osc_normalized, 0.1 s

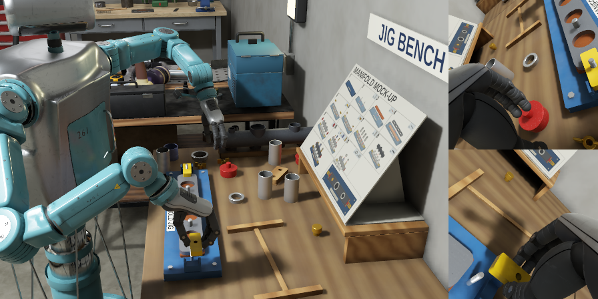R 527 -265 99, 1 0 -100, 94 35 1, 20, tips 15 28 124, 21 62 125, 5 63 125. L 416 249 94, 0 0 -100, -71 70 -1, 44, tips 15 -17 124, 21 -74 125, 4 -77 125. Base. Camera 809 -1063 713, -24 87 -43, 97 26 -1

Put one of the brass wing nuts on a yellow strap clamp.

[-0.033, 0.040, -0.033, 0.000, 0.000, 0.000, 0.89, 0.000, 0.000, 0.000, 0.000, 0.000, 0.000, 0.000, 0.000, 0.000, 0.032, 0.063, -0.065, -0.004, 0.002, 0.078, 0.24, 0.000, 0.025, 0.000, -0.001, 0.016, 0.000, 0.000, -0.008, 0.000, 0.000, 0.000, 0.000]
